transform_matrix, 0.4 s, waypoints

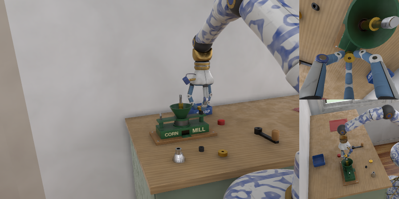R 623 5 111, 0 4 -100, 100 -6 -1, 24, tips 0 -20 147, 18 10 147, -17 9 146. Base. Camera -213 364 369, 96 -17 -23, -19 -98 -8
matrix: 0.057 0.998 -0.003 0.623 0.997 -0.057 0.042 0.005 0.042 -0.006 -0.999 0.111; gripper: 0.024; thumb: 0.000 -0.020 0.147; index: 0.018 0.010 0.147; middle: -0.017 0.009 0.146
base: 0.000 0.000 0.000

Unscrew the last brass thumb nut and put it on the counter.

matrix: 0.779 0.627 -0.005 0.623 0.627 -0.778 0.044 0.006 0.023 -0.038 -0.999 0.117; gripper: 0.030; thumb: 0.000 -0.023 0.147; index: 0.021 0.013 0.147; middle: -0.020 0.011 0.147
